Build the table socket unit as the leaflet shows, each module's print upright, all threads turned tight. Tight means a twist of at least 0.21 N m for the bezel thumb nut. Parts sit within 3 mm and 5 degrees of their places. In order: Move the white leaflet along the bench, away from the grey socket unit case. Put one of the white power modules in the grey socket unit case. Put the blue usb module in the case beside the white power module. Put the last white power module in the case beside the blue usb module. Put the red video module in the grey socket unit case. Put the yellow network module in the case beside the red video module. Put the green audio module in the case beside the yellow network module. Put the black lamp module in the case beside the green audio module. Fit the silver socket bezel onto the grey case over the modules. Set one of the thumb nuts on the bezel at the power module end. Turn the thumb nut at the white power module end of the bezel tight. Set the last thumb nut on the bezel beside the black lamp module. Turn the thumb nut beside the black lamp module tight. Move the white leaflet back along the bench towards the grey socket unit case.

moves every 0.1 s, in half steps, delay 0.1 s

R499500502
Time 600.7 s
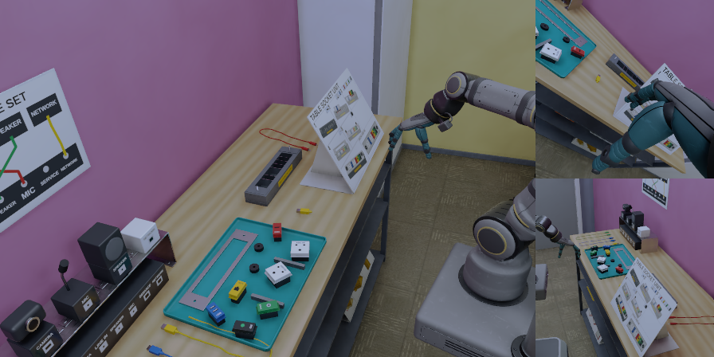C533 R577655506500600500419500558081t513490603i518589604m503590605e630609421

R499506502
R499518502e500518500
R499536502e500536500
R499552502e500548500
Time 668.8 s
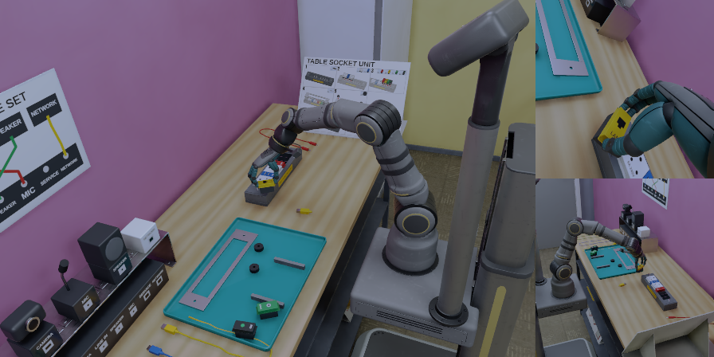C533 R480695547500600499400500491044t513511604i518567605m503568606e552626494

R529500640501544502500t501517497i500490498m500492498
R531500640503544500500t501516498i500490499m500493498
R530502638502542499500e462546557
R528504632500540500500e465552560
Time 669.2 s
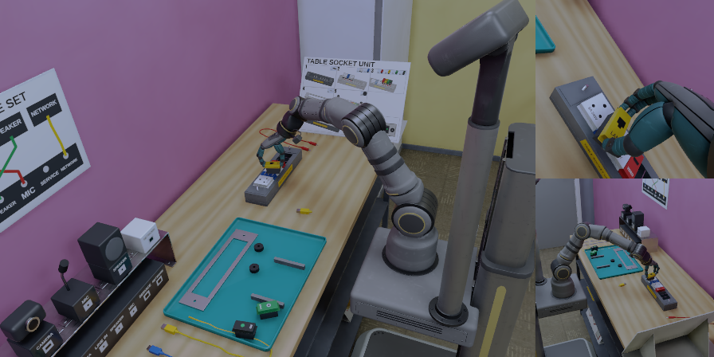C533 R486696573500600499402500519044t513511604i518567605m503568606e545632503

R522510608500534500500t501518497
R516512579501524502500t501519497
R507510542503514500500i499490498m500493498
Ri499489498
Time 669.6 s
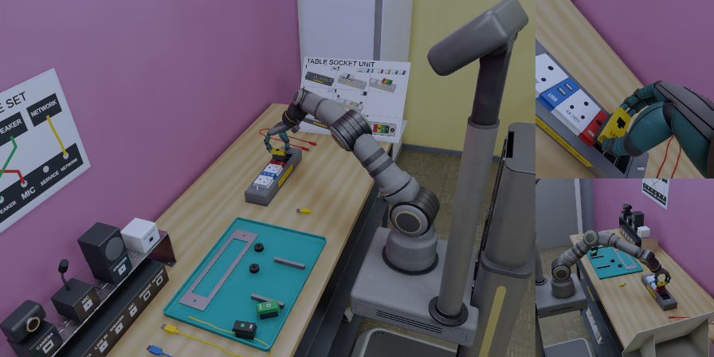C533 R490697594500600499408501540044t513511604i518567605m503568605e540641513

Rm501492498
hold
Rt501520497
R500500500
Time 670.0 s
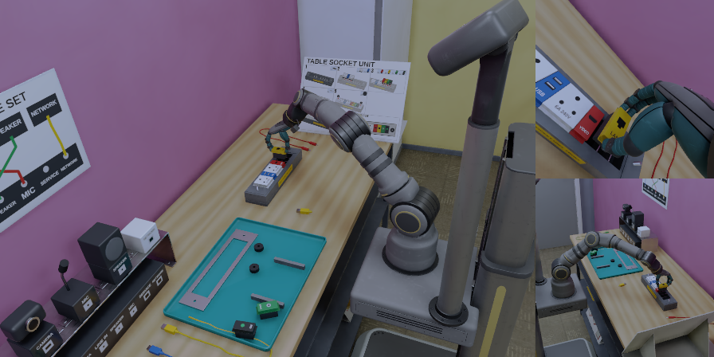C533 R490698596500600500409500542044t513511604i517567605m503568605e540642514

R501504502500498500500i500489499
R501508502500496500500
R501516502
R500524500
R500526500500498500500
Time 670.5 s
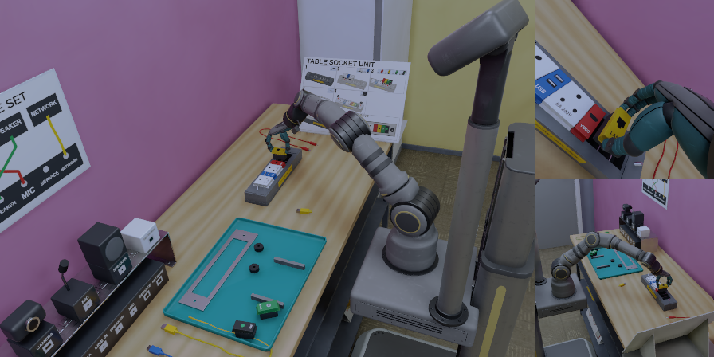C533 R491699596500600500409500541044t513511604i518567605m504568605e540642515

R500524500
R500524500
R500526500
R500526500
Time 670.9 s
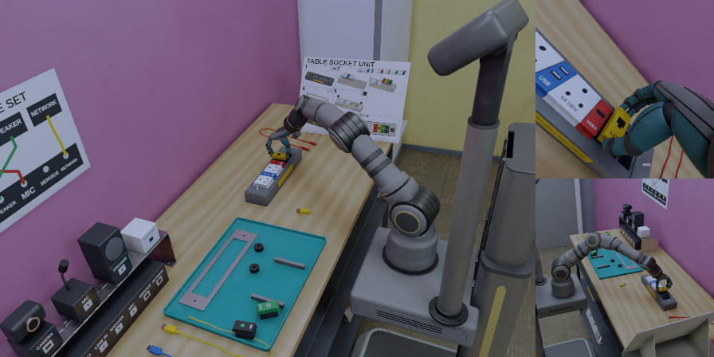C533 R490704596500600500408500540044t513511604i518567605m504568605e540643515

R500520500
R500512500
hold
hold
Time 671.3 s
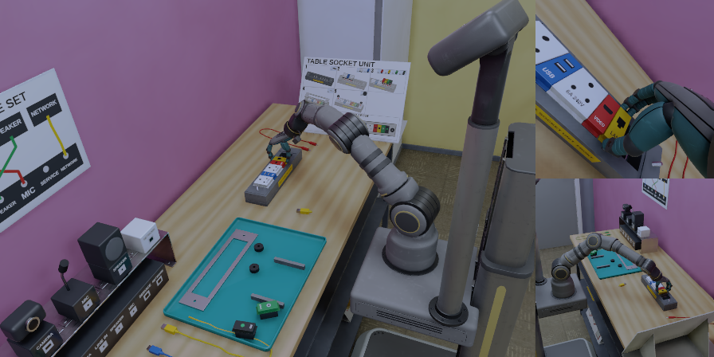C533 R490708596500600500408500540044t513511604i518567605m504568605e539644516

Rt500515498i500492499m500494499
R500498500t500505500i500497500m500498500
Rt500499500i500501500m500501500
R500494500t500499500i500501500
R499474496500496500500t500498500i500502500m500502500
R499452480500486500500t500498500i500502500m500503500
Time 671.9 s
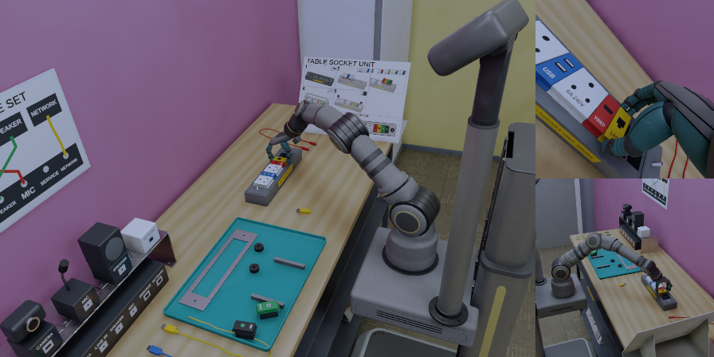C533 R490708596500600500408500540047t513509605i518568606m504569605e539644516

R494450439500460500500t500494500i500506500m500506500
R492464396502432499500i500506500
R490482363503410500500m500504500e524460461
R489492350503400500500e520466462
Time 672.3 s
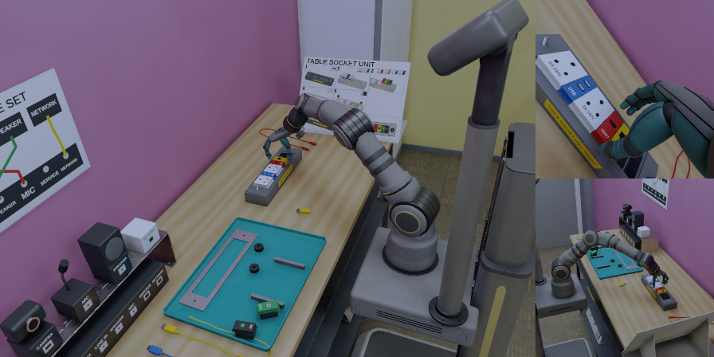C533 R490700586500600501402500518057t513504605i518574606m504574605e543638512

R489498348503398500500e514474464
R489500348501396502500
R489500348500396500500
R489500348500396500500
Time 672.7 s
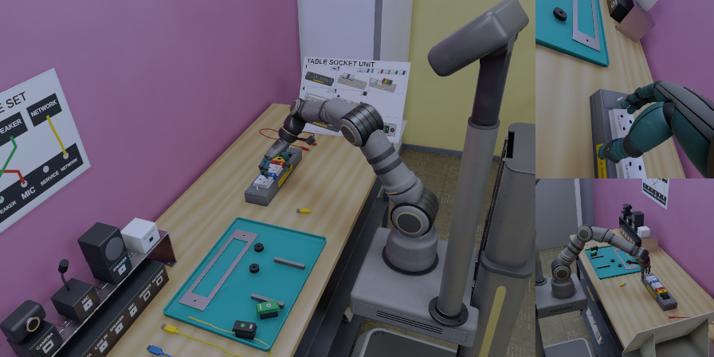C533 R488699559498600503410500455060t513503605i518575606m504576605e546632505

R489500348501398502500
R489500348500398503500
R489500348500396503500
R491500349498396501500
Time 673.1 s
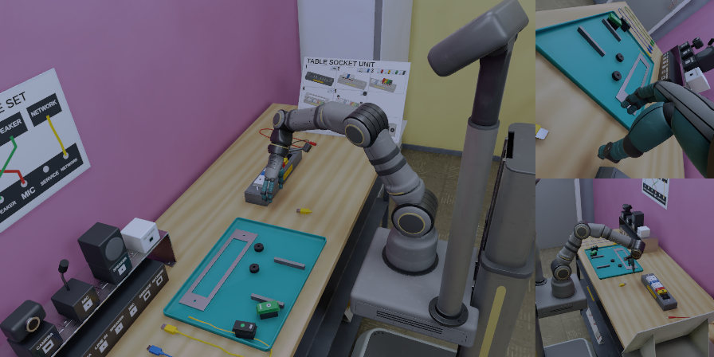C533 R486699530495600503457500410060t513503605i518575606m504576605e547630499

R491500349498396501500
R491498349498398501500
R489500350497398503500e472510456
R489500350497400503500
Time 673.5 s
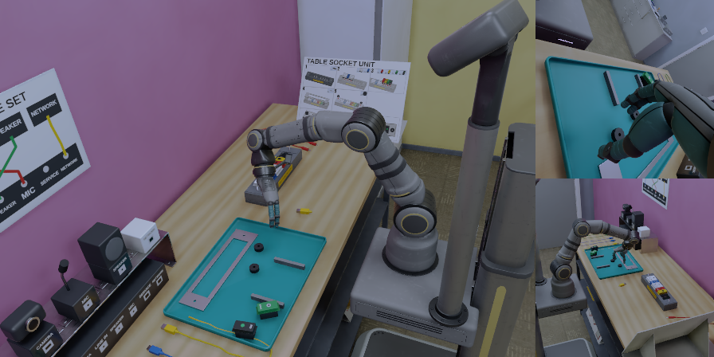C533 R484699501493600499523500403060t513503605i518575606m504576605e544630492

R488500352497400503500
R488500352497400503500
R488500352496400501500
R489502353496400501500
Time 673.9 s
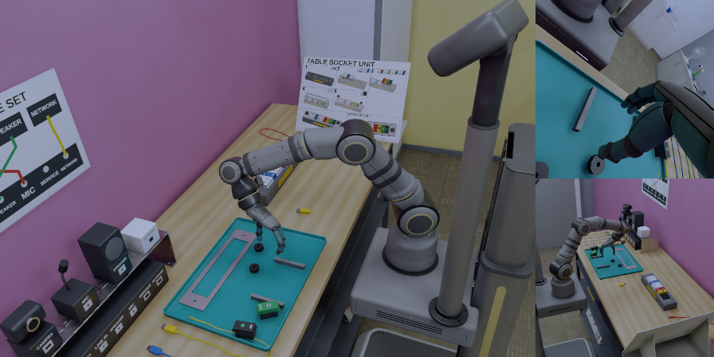C533 R482699476494600494572500431060t513503605i518575606m504576605e537633484

R489506356496402501500
R489512366496410501500
R493524397497430500500
R495530433498454501500
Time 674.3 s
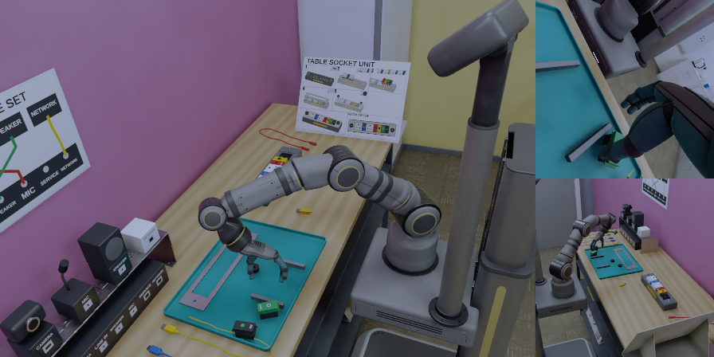C533 R480701445500599489600500496060t513503605i518575606m504576605e528644471

R498522470498478501500
R499510490
hold
hold
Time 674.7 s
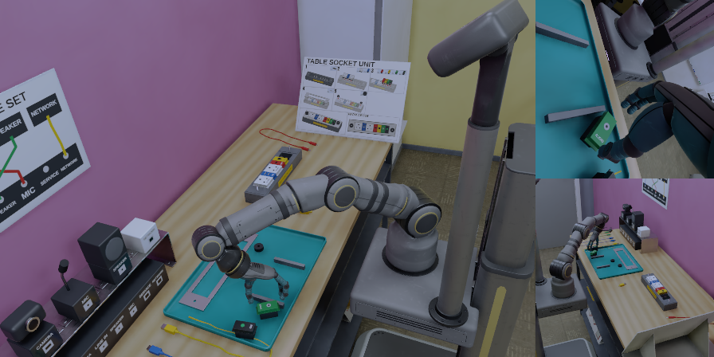C533 R479705436502599488598500517060t513503605i518576606m504576605e524650465

R501498502
R500500503
R500516503
R498532504500502500500e498506494
R498538504
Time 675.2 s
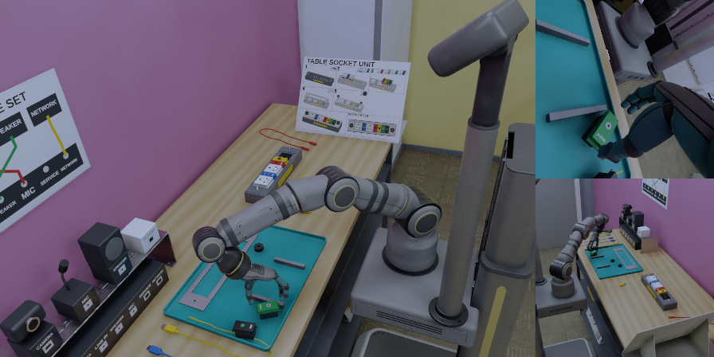C533 R479707436502599488599500517060t513503605i518575606m504576605e524651465

R498530501
R500518503
R500508503
hold
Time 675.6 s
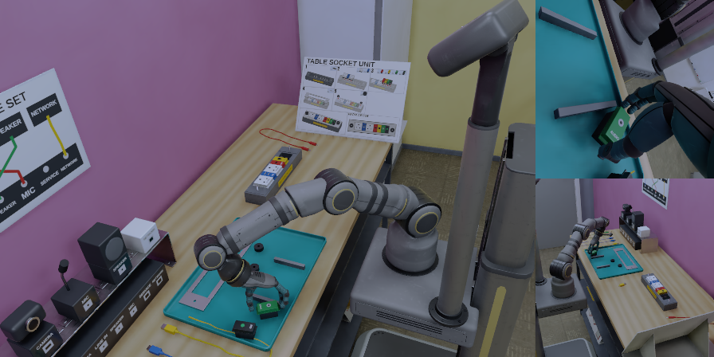C533 R479712437502599488599500516060t513503605i518575606m504576605e524652464

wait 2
Rt500505500i500495500m500494500
Rt500511500i500490500m500490500
Rt500507500i499496500m500498500
Rt499500500m500499500
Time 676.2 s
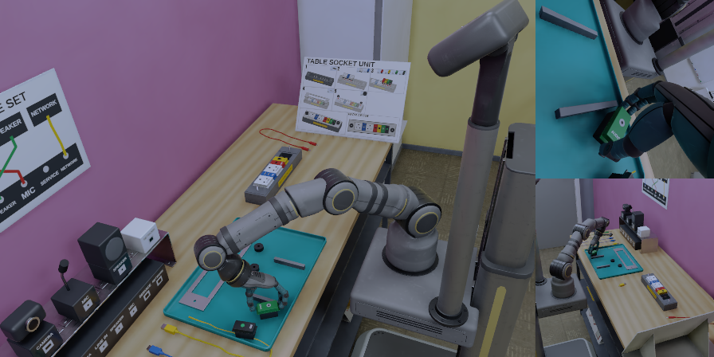C533 R479712437502599488599500516051t513507605i518571606m504571605e524652464

Rt500498500i500496500m500499500
Rt500509499i500493499m500495499
Rt501522497i500486498m500492499
Rt502531493i499482496m500490498
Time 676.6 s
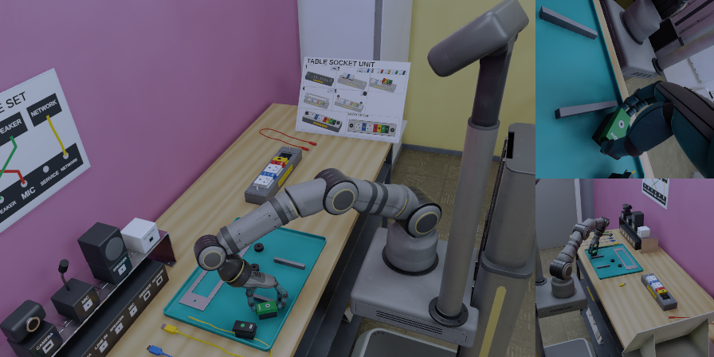C533 R479712437502599488599500516047t513508605i518567605m504568605e524652464

R501484502
R501456502i500480496m500488498
R503430519498514501500t502526494i500482497m500489498
R506416553500536500500t502523495i500484497m500490498
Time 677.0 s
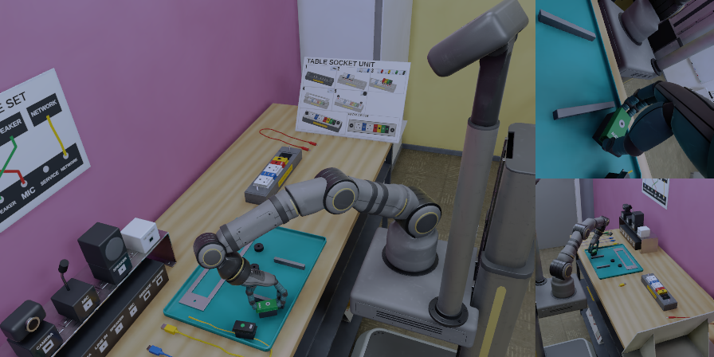C533 R479709437502599488599500516043t513511605i517567605m503567605e524651464

R509426593500558500500t501520496i499487498m500493498
R513452624500578500500t501516498i500490499m500494499
R514478641499590498500t501514498i500491499m500495499
R517494647499594498500t501512499i500492499e557446562
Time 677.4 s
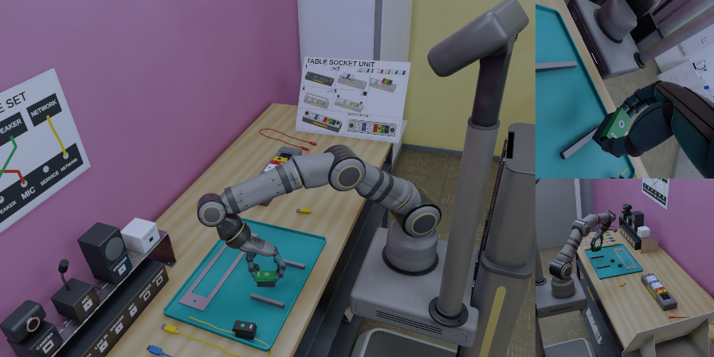C533 R480696451497599488599501483044t513511605i517567605m503567605e531640475

R517498647500596500500i500493499
R517498647500596500500t500513498i500491499
R514498647500596500500t501517498i500490499m501494499
R514500647500594500500t501519497i500489498
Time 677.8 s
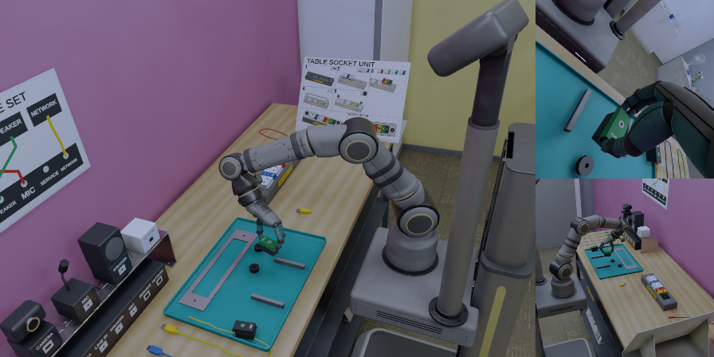C533 R483695478491599491570500428044t513510605i518567605m503567605e541631486

R514500647502594499500t501520497i499488498m500493498
R515500646502594499500
R514498644500594500500
R513498645501594502500
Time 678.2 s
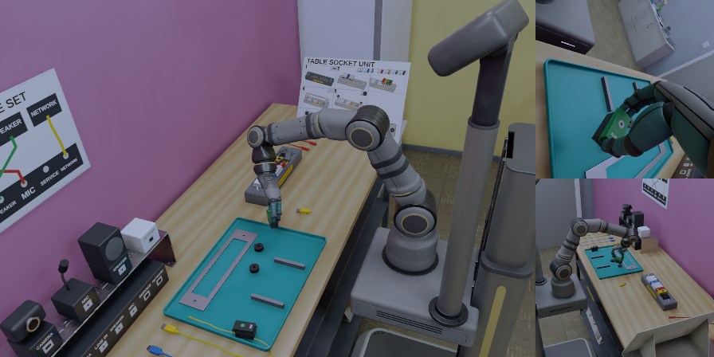C533 R485696506488599498515500401044t513510605i517566605m503567605e548628493

R513500645501594502500
R513500645502596499500
R513500645500596500500e498508523
R511500647500594500500
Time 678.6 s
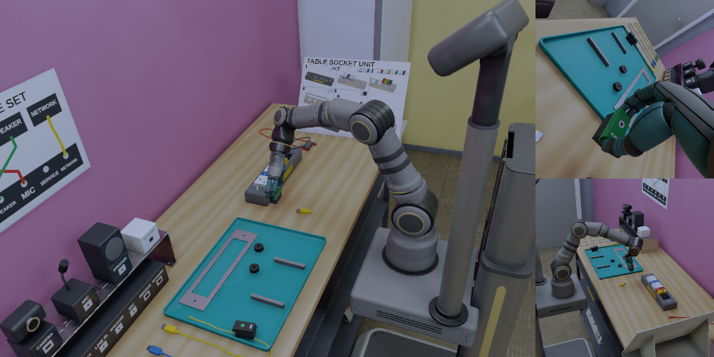C533 R487696530489599504462500408044t513510605i517566605m503567605e551628499

R510500645503594500500
R510498645503594500500
R510498645503596500500
R510500645501596502500
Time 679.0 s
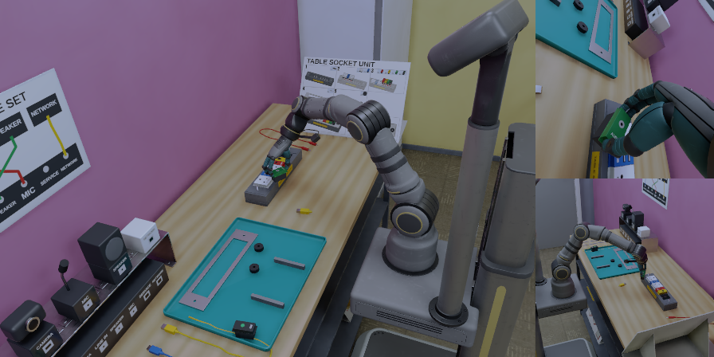C533 R490696562495599511411500454044t513510605i517566605m503567605e549630504

R508502644501594502500
R509504641503592500500
R506506622503578500500
R502512591503558500500
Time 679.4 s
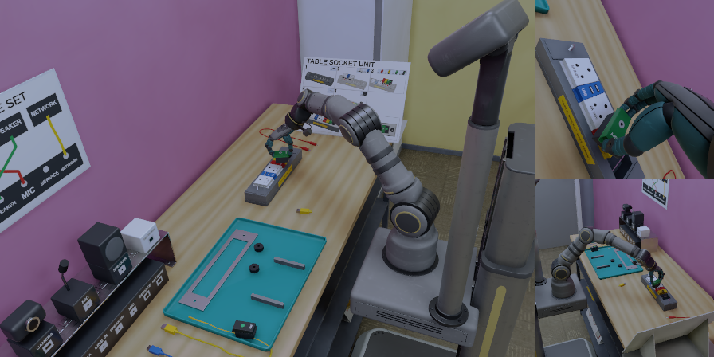C533 R492696585501599511400500507044t513510605i517566605m503567605e545636510

R499512554503536500500
R497508524
hold
hold
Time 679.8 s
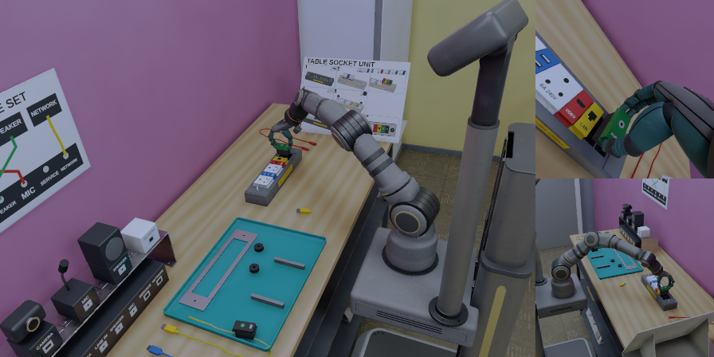C533 R493698601505599511409500542044t513510605i517566605m503567605e541641515

R499498498500500500500
hold
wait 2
R497504500
R497510500t500520497i500488498
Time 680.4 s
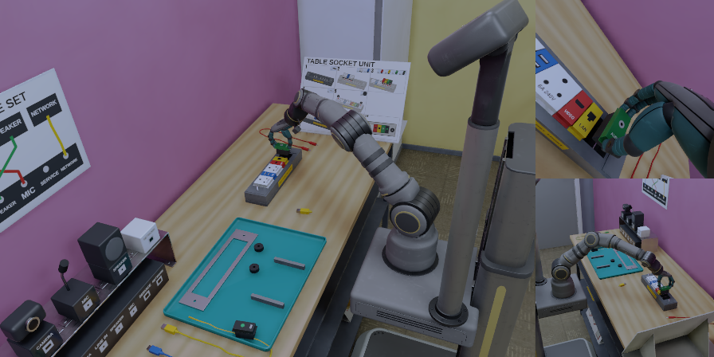C533 R493698602505599511409500542044t513510605i517566605m503567605e541641514

R497518500e489508499
R500524500e490508501
R500526500
R500526500
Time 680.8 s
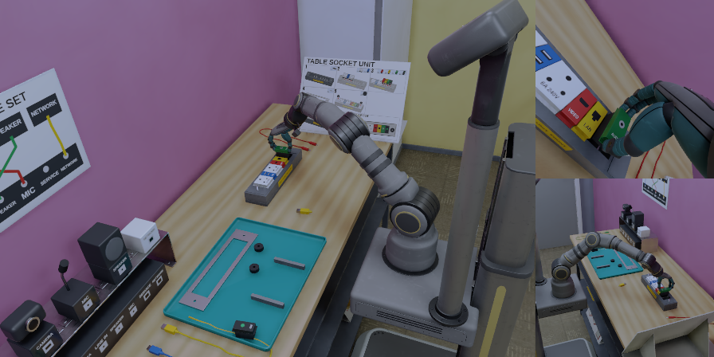C533 R493701602505599511409500542044t512510605i517566605m503567605e539642514

R500526500
R500526500
R500524500
R500520500
